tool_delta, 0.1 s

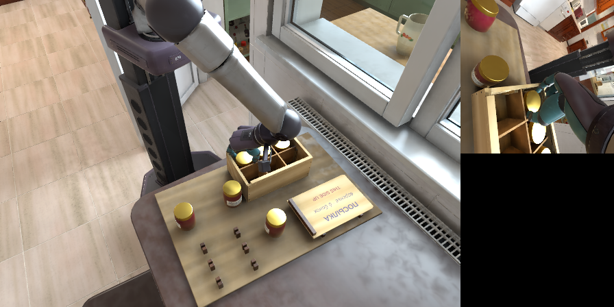R 16 721 600, 8 96 26, -96 0 30, 32, tips 15 15 125, 16 79 125, 6 45 63, -10 43 56, -22 42 51. Base. Camera 817, -3 76 65, 100 4 0

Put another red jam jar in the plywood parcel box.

R502498473500501498501t500500500i500500500m500500500r500500500l501499500
